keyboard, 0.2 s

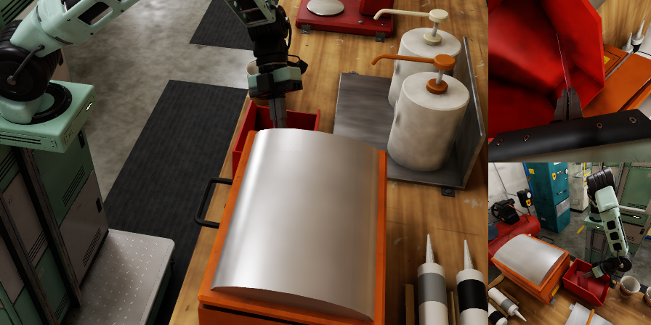R 83 747 916, 12 73 -68, 77 -50 -40, 1. Camera 862, 0 68 73, 100 -1 0

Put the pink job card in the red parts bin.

> z26
